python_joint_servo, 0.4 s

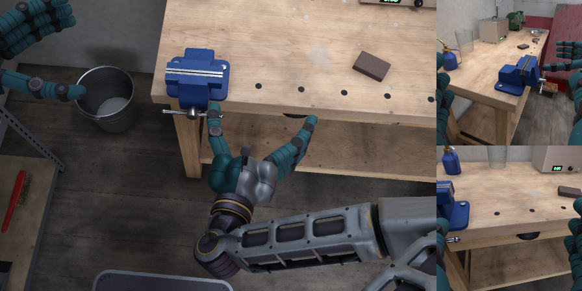R joints 52 77 24 137 157 100 -148, 642 -272 975, 95 -21 -25, -20 -98 6, 202, tips 0 -119 232, 37 117 235, 0 117 235, -37 117 235. L joints 46 57 19 94 56 64 -59, 727 182 1098, 36 -93 -10, -93 -36 3, 202, tips 0 120 232, 37 -117 234, 0 -117 234, -37 -117 234. Torso joints 232. Camera 217 -204 1840, 38 3 -92, 9 -100 0
right.servo_j([0.909, 1.336, 0.422, 2.393, 2.742, 1.744, -2.575])
right.gripper.move(0.202)
right.move_thumb(0.000, -0.119, 0.232)
right.move_index(0.037, 0.117, 0.235)
right.move_middle(0.000, 0.117, 0.235)
right.move_ring(-0.037, 0.117, 0.235)
left.servo_j([0.807, 0.992, 0.326, 1.644, 0.985, 1.110, -1.023])
left.gripper.move(0.202)
left.move_thumb(0.000, 0.120, 0.232)
left.move_index(0.037, -0.117, 0.234)
left.move_middle(0.000, -0.117, 0.234)
left.move_ring(-0.037, -0.117, 0.234)
torso.move(0.232)

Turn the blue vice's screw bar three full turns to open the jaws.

right.servo_j([0.915, 1.430, 0.361, 2.276, 2.674, 1.720, -2.546])
right.move_index(0.037, 0.116, 0.235)
right.move_middle(0.000, 0.116, 0.235)
right.move_ring(-0.037, 0.116, 0.235)
left.servo_j([0.807, 0.994, 0.325, 1.642, 0.985, 1.110, -1.023])
